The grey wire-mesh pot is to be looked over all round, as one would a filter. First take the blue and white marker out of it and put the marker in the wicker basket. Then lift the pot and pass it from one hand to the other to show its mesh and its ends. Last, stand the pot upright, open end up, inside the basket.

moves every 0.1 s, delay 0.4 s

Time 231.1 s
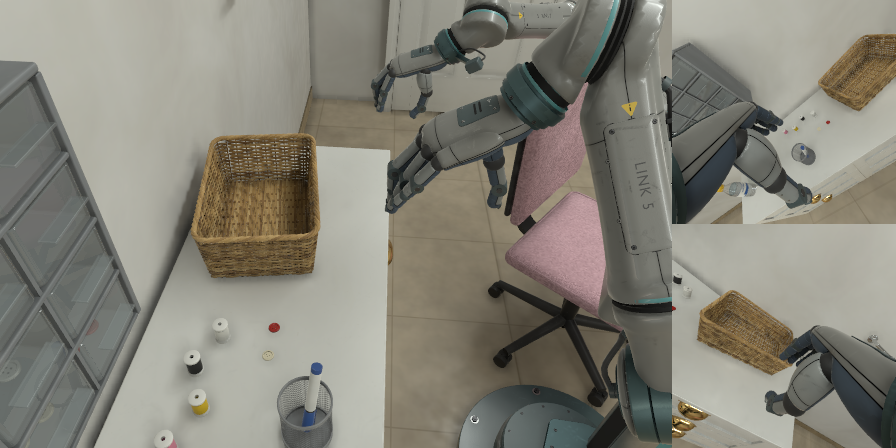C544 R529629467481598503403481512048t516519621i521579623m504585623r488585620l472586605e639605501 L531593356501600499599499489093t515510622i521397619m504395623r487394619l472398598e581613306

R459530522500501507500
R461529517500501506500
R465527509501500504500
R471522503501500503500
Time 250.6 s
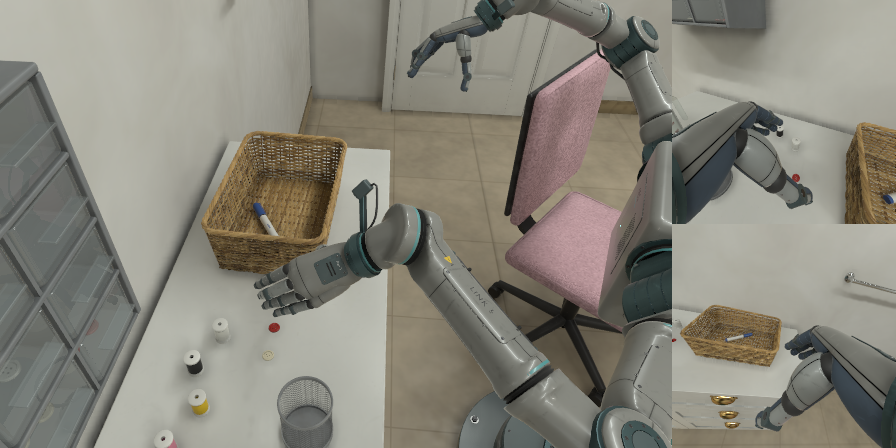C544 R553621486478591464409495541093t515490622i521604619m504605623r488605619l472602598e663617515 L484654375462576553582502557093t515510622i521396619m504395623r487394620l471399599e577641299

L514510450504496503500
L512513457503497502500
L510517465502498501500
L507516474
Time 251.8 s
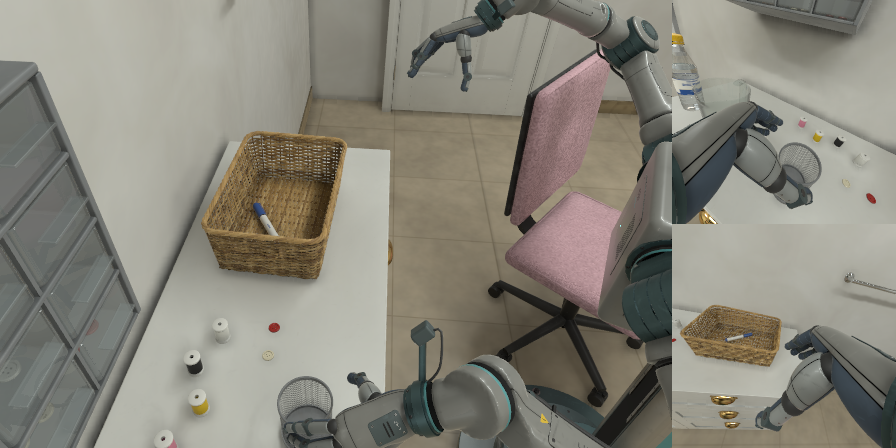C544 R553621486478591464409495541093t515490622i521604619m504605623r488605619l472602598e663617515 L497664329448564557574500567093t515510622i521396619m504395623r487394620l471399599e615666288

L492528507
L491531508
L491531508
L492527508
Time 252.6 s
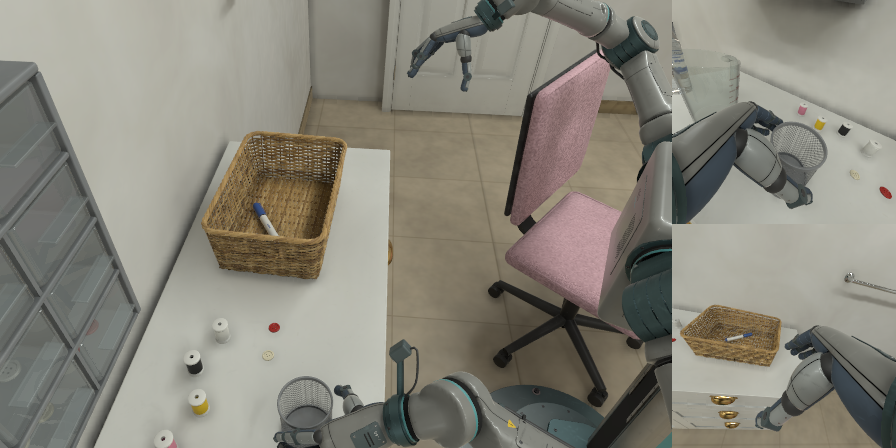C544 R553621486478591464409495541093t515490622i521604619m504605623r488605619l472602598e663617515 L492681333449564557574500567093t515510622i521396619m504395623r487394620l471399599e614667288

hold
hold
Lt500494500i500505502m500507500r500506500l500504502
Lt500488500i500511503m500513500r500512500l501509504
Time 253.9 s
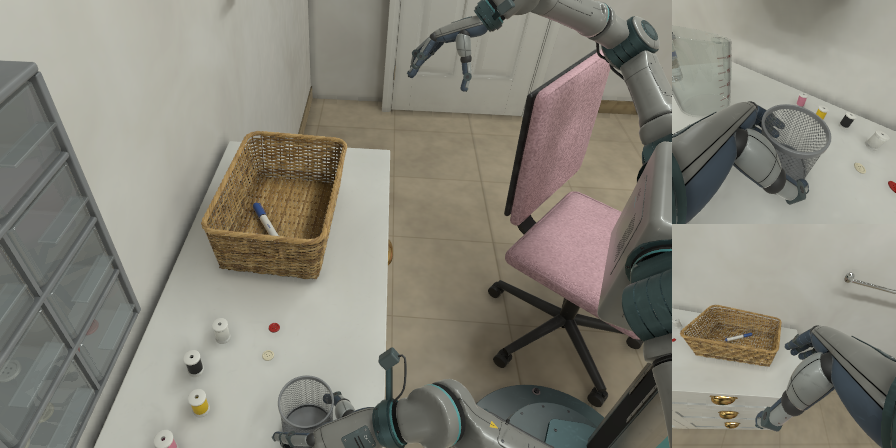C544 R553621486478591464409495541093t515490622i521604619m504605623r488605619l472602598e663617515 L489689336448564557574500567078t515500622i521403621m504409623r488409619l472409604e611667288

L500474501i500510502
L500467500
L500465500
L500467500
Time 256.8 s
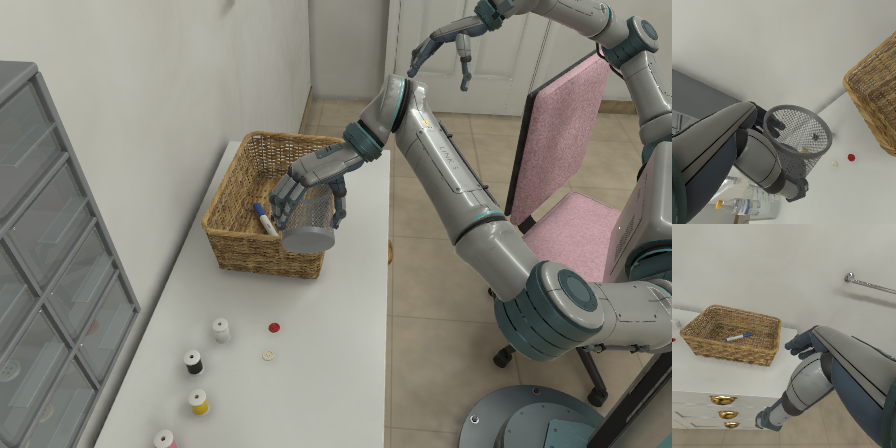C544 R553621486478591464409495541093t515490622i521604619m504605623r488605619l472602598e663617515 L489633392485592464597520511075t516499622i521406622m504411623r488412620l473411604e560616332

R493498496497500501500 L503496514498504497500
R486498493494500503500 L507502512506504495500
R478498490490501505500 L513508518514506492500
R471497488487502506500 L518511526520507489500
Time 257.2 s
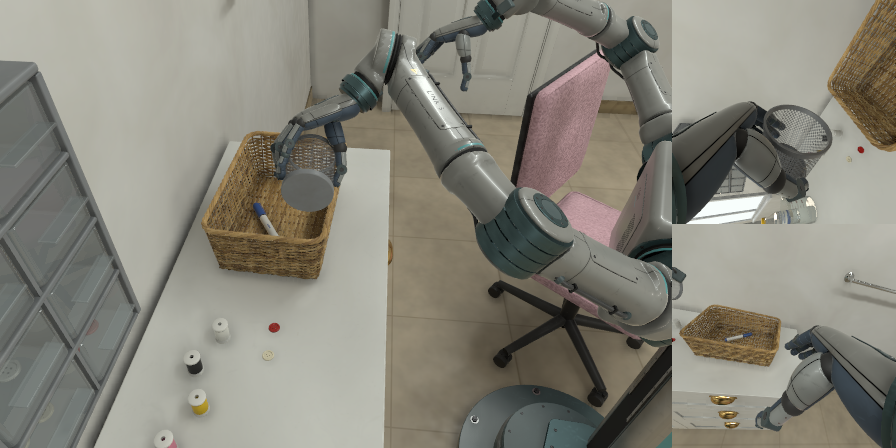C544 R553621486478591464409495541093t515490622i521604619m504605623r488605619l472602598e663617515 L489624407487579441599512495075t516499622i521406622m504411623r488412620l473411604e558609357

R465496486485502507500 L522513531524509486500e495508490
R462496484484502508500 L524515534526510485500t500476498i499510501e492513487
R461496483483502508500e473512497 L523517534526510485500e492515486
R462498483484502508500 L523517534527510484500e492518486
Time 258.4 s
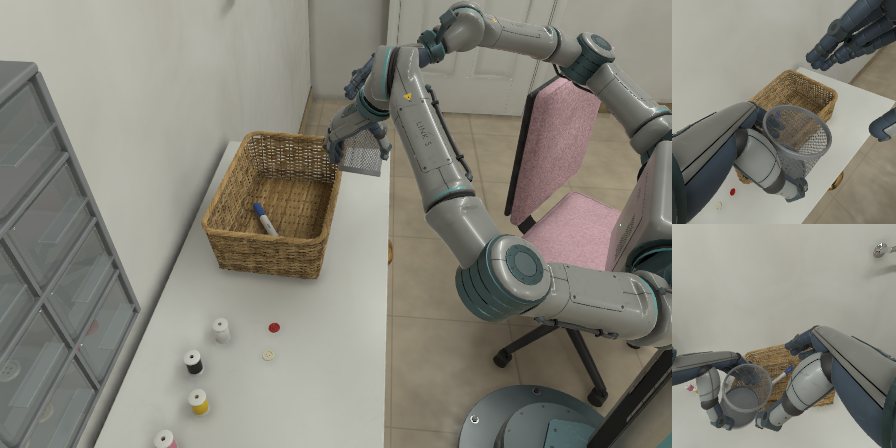C544 R519621465460559430412497547093t515490622i521604619m504605623r488605619l472602598e640624512 L513639444526595516589483457075t515499622i520406622m504411623r488412620l473411604e553622350

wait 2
R501500494501502500500
R502501487501503501500
R500504480501503501500
R498508477501503501500
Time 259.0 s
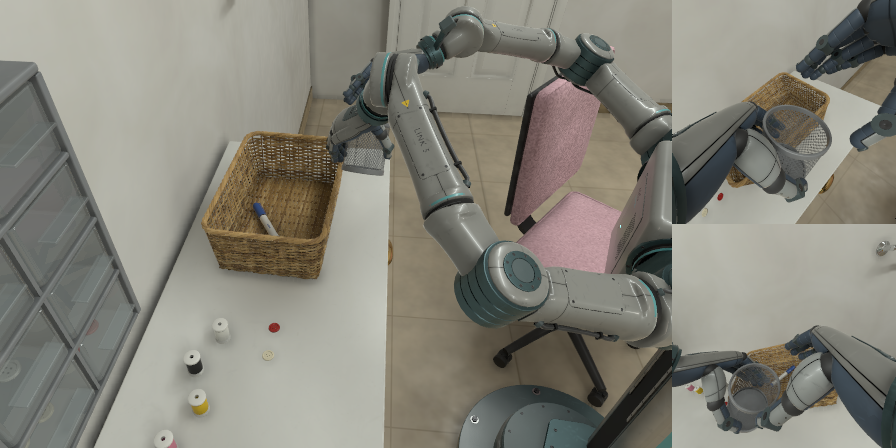C544 R519622464460559430412496547093t515490622i521604619m504605623r488605619l472602598e639624512 L514640445529594520588482456075t515499622i520406622m504411623r488412620l473411604e552624349

R496510478
R495513481500501500500
R495511485
R496509489
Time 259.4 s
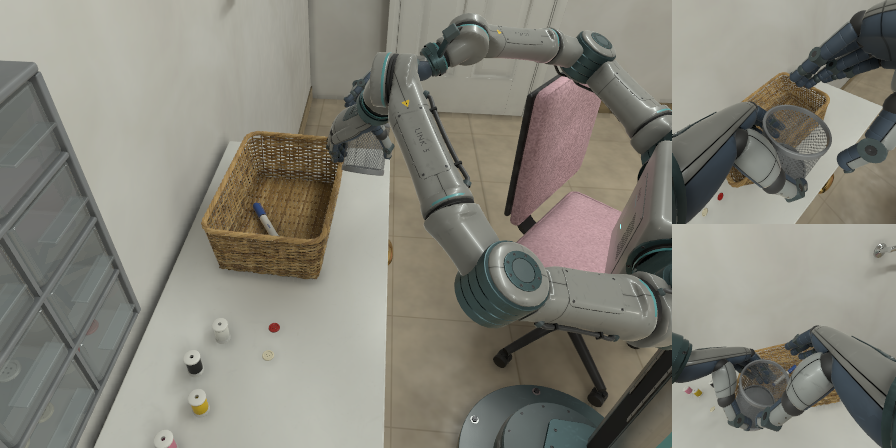C544 R519623459457559432414495550093t515490622i521604619m504605623r488605619l472602598e639623511 L514640445529594520588482456075t515499622i520406622m504411623r488412620l473411604e552624349

R498504495 Lt502476499i500509502r499500500
hold
hold
hold
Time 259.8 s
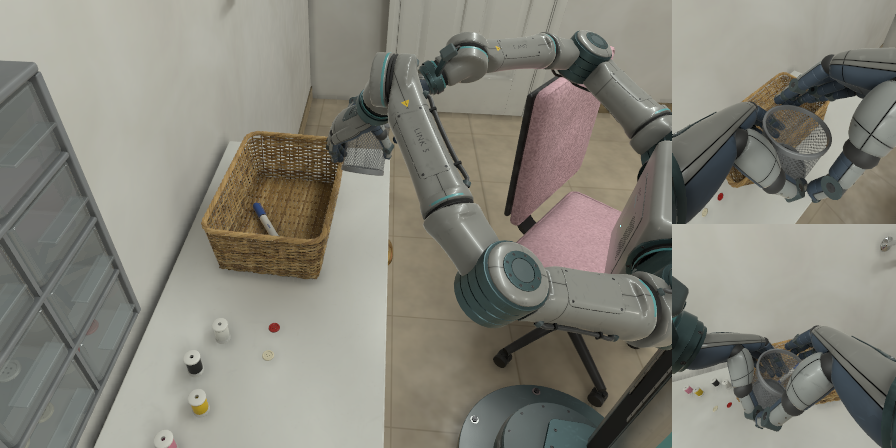C544 R517628450455559433415494552093t515490622i521604619m504605623r488605619l472602598e636622509 L514640445529594520588482456075t515499622i520406622m504411623r488412620l473411604e552624349

hold
R500500500t500512499i500489503m500487500r500487500l500491504
hold
Rt500510499i500498501m500488500r500489500
Rt500505500i500504499l500497502 Lt504476498r501500500
Rt500504500m499500500r500495500
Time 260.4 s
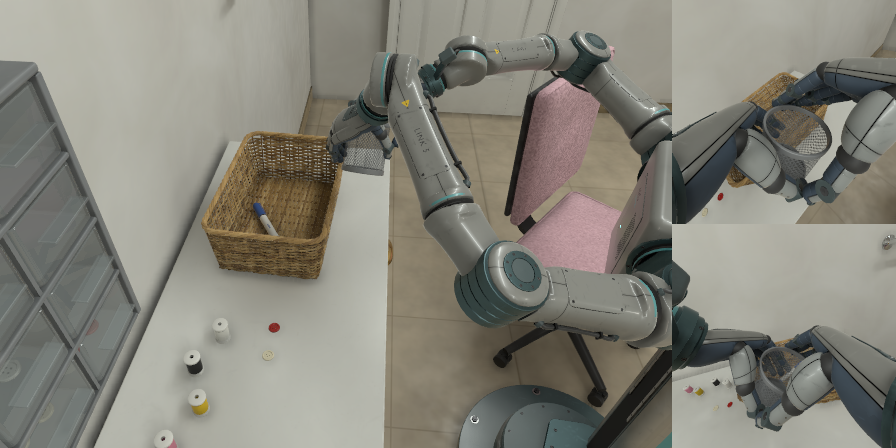C544 R517629449455559433415494552093t515490622i521604619m504605623r488605619l472602598e635622508 L514640445529594520588482456075t515499623i521406622m504411623r487412620l473411604e552624349

Rt500504500l500497501
Rt500502500l500498501
Rt500506500i499496501m500496500r500504500l500501500
Rt501514500i499491502m500493500r500504500
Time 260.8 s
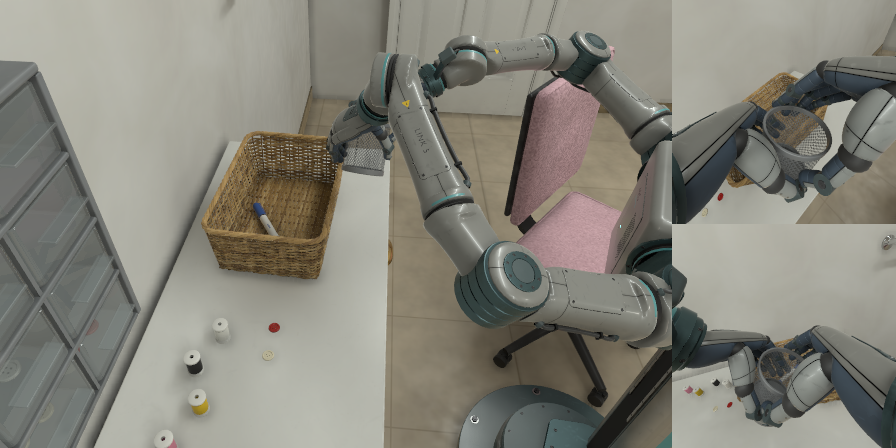C544 R517629449455559433415494552080t515502622i522600620m505593623r488592620l472593602e635622508 L514640445529594520588483455075t514499622i521406622m504411623r487412620l473411604e552624348

Rt501521499i499488503m500491500
Ri500491502
Ri500491502m501491500
hold
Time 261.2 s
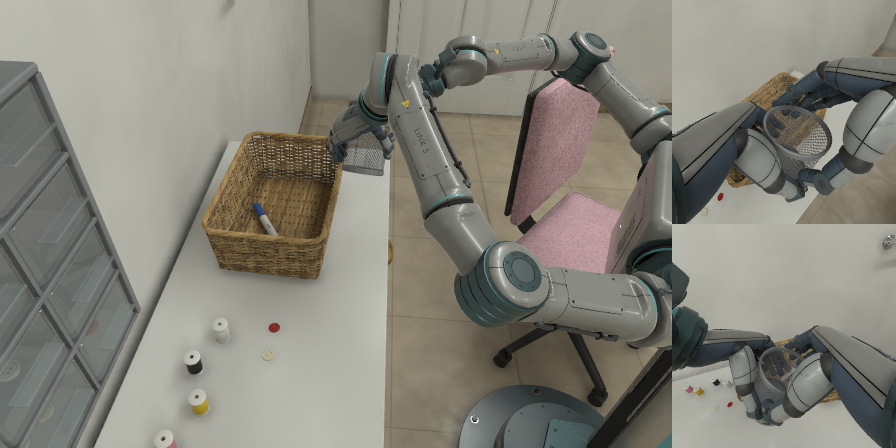C544 R517629449456559433414494551080t515504622i521602620m504594623r488589619l472591603e635622508 L514640445529594520588482455075t514499622i521406622m504411623r488412620l473411604e552624349

hold
Rm500491500 Lt502488500i500504501m500503500
Lt500501500i501500500m499500500
Lt500502500i500498500m500498500r500498500l500498499
Lt500504500i500497499m500496500r500495500l500496499
Lt501509499i500491497m500487499r500486500l499492497
Lt501511499i500491497m500486500l499491496
Lt501507500i500494498r500491500l499493496
Lt500502500i500499500l500495497
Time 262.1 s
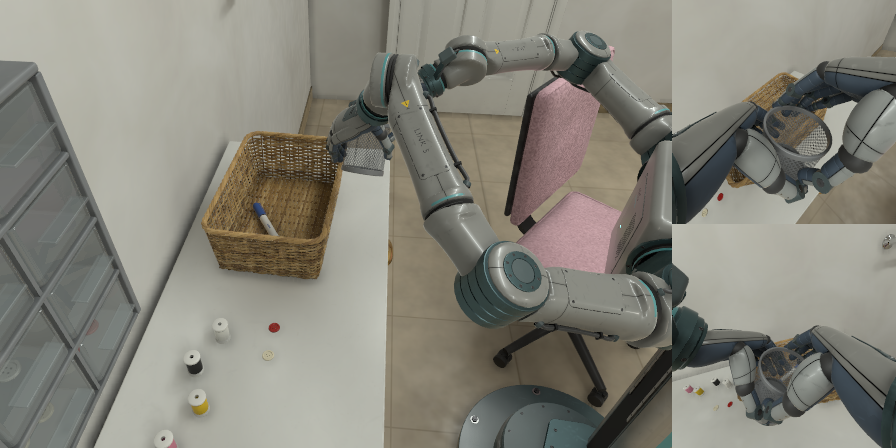C544 R517629449456559433414494551076t515505622i522599620m504593623r488593619l472593603e635622508 L514640445529594520588483455079t514501622i521404621m504410623r488411620l473411604e552624349

Lt500499500r500498500
Lr500498500
L499496499
L496488498r500499500
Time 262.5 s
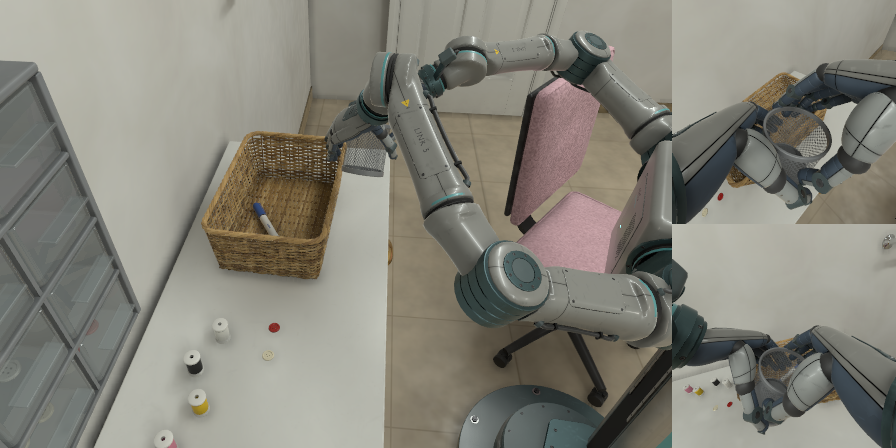C544 R517629449456559433415494552076t515505622i522599620m504593623r488593619l472593603e635622508 L514640445529594520588482456093t515510622i521396619m504397623r487399620l472402601e552624349

L493478494
L491468490e504488507
R498500501501501500500 L490468481499499501500e504489502
R493501504503502498500 L490475467498497501500e505492488
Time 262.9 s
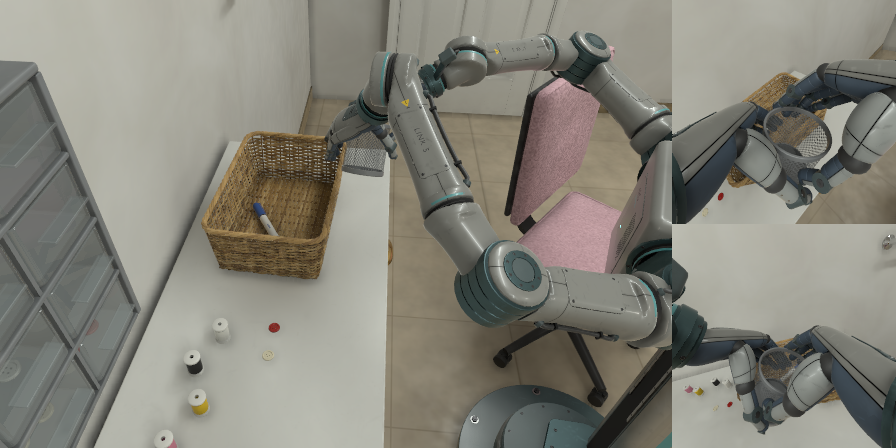C544 R517629449456559433415494552076t515505622i522599620m504593623r488593619l472593603e635622508 L514640445529594520588482456093t515510622i521396619m504395623r487395620l472399599e552623349

R486502508507503497500 L491484455498495502500e505497474
R480503511510504496500 L493493448497495503500e506503466
R475504514512506495500 L495498448497495503500e507505464
R471505516514507494500 L496500449497495502500e508506466
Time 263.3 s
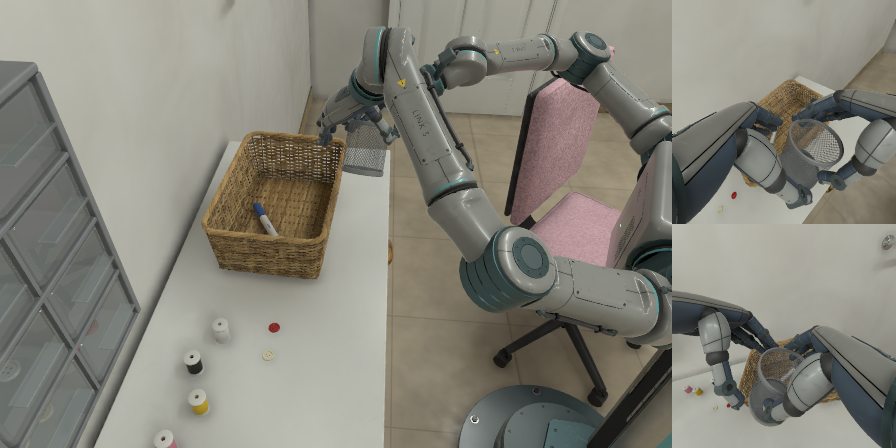C544 R516629449455560433415494552076t515505622i522599620m504593623r488593619l472593603e635622508 L510628440528594519588482456093t515510622i521396619m504395623r487395620l472399599e554619351

R470506517515507493500 L496499449497495502500e510506468
R469506518515507493500 L495500448496495502500e511507470
R469506517515507494500i499493502m501491500 L495500449496495502500e511507473
R469506517516508494500 L495500449497495502500e512509473
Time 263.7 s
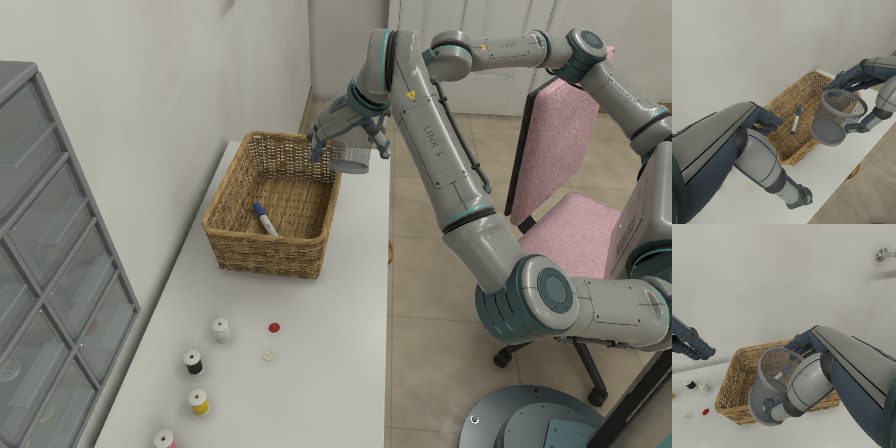C544 R508631455455571445418492556076t515505622i521599620m504593623r488593619l472593603e628618502 L507623419523596518592485464093t515510622i521396619m504395623r487395620l472399599e556619337

R470514516514507495500 L496500452497495502500e512509476
R472528512510505496500 L496499457497496502500e510509481
R476541510507503498500 L497499465497497502500
R483548506 L498500476498498501500
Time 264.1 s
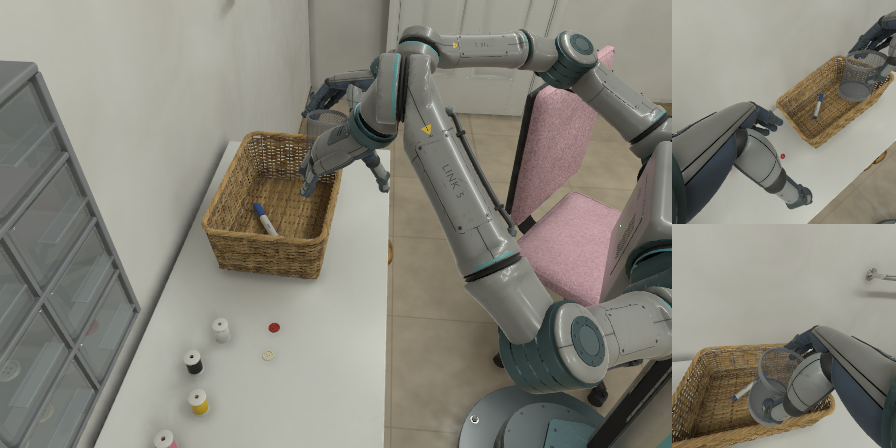C544 R495634463459585467423487562076t515505622i521599620m504593623r488593619l472593603e617614487 L504623396518597515595486472093t515510622i521396619m504395623r487395620l472399599e561622323

R490551503501501500500 L499499486
R495550501 L500499494499499500500
R498545500
R500536500
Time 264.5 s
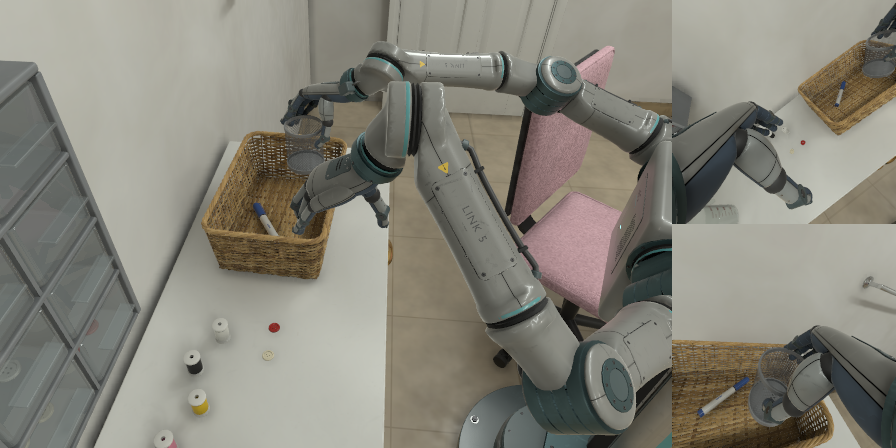C544 R483645469463591484426482565076t515505622i521599620m504593623r488593619l472593603e605621472 L502623377514598512597489478093t515510622i521396619m504395623r487395620l472399599e566626314

R501526500 L500500501
R501519499
R501512500
hold
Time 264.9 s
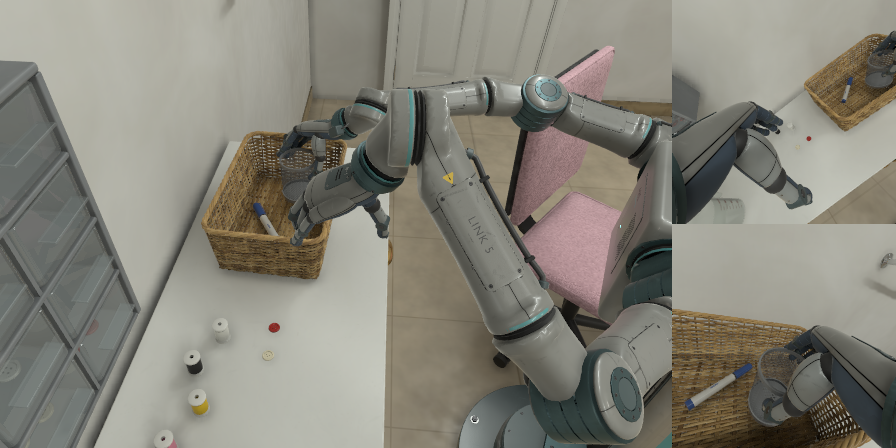C544 R480666470463592485427481566076t515505622i521599620m504593623r488593619l472593603e603630473 L502623373514598512597489480093t515510622i521396619m504395623r487395620l472399599e567627313

hold
hold
hold
hold
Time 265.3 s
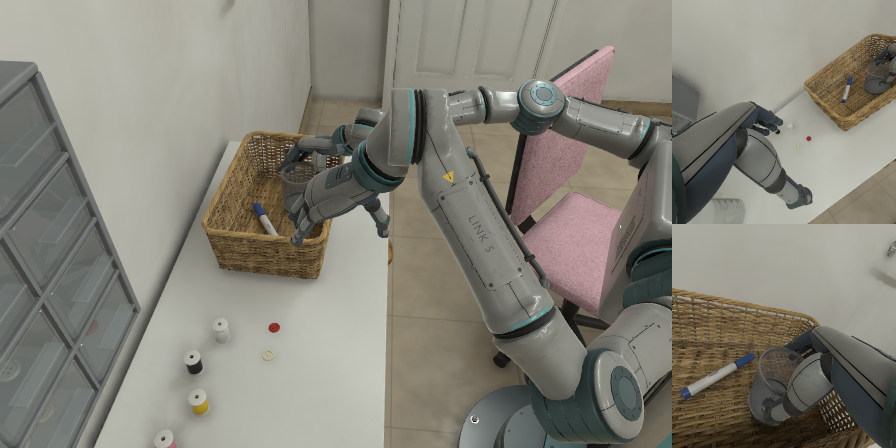C544 R480674470462591485427480566076t515505622i521600620m505593623r488593619l472593603e603633475 L502623373514598511597489480093t515510622i521396619m504395623r487395620l472399599e567627313

L498501501
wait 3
Rt500510500i499496501m500496500
Rt500499500i501500500m500499500
Rt500498500i500502499m500502500r500502500l500502499
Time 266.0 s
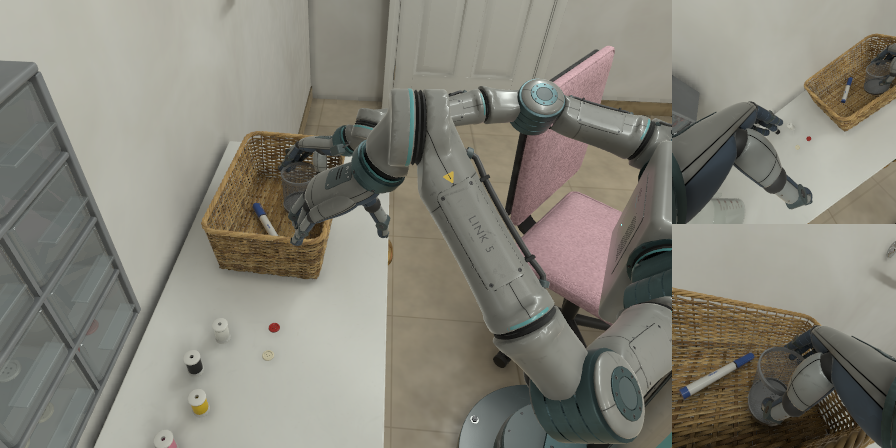C544 R480674470462591485427480566076t516505622i522600620m505593623r488593619l472593603e603633475 L502623373514598511597489480093t515510622i521396619m504395623r487395620l472399599e567627313

Rt500496500i500503499m500504500r500505500l500504498
Rt499487500i499502499m500512500r500512500l500508496
Rt499485500r500508501l500507496
Rt499490500i499500500m500507500
Rr500503500
R499496500i499499500m499500500
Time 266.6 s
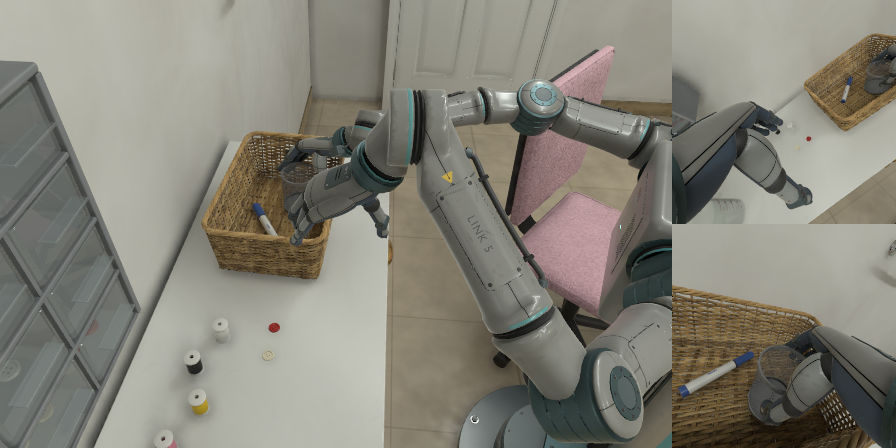C544 R480675470462591485427481566082t516503622i522603619m505595623r488595620l472594602e603633475 L502623374514598511597489480093t515510622i521396619m504395623r487395620l472399599e567627313

R499488500t500501500
R500476500
R500467499
R503459500i501500500
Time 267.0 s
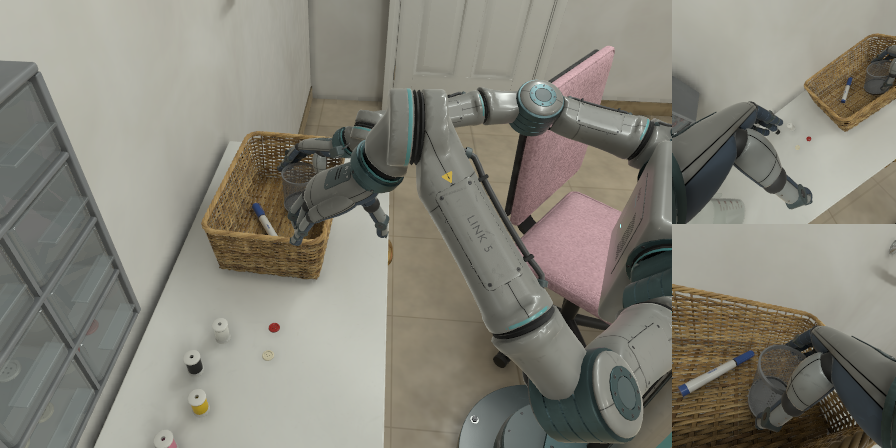C544 R480675470463592485427481566093t515489622i521604619m505605623r488604620l472601599e603633475 L502623374514598511597489480093t515510622i521396619m504395623r487395620l472399599e567627313

R508454501
R517455503
R527460504
R536466506
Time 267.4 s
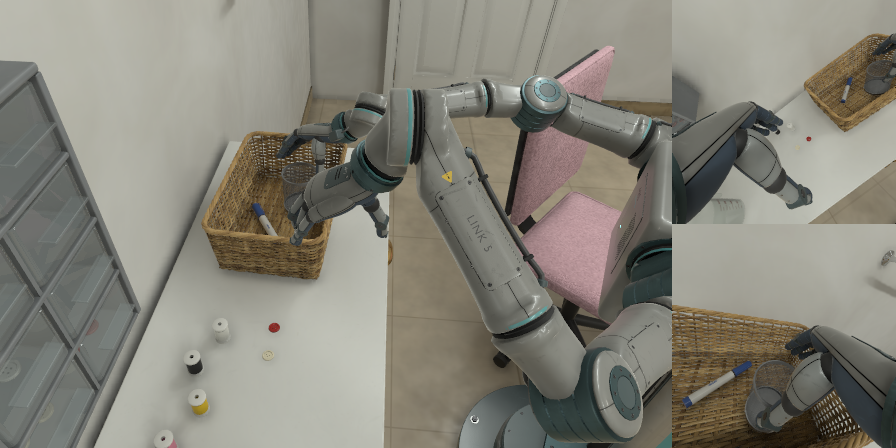C544 R480666470463592485427481566093t515490622i521603619m504605623r488606620l472601598e603630473 L502623374514598511597489480093t515510622i521396619m504395623r487395620l472399599e567627313

R541472506
R541476506
R537479505
R529484504
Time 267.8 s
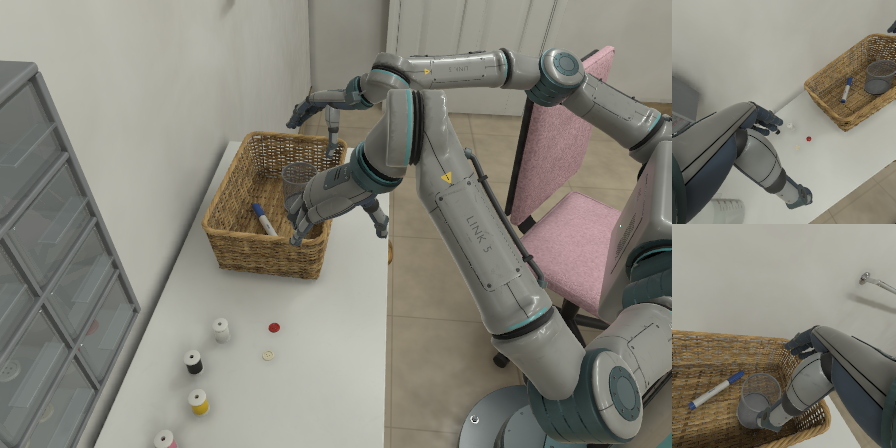C544 R489645471462591485427481566093t515490622i522603619m504605623r488606620l472601598e609619479 L502623374514598511597489480093t515510622i521396619m504395623r487395620l472399599e567627313

R520489503
R512494502
hold
R501500500
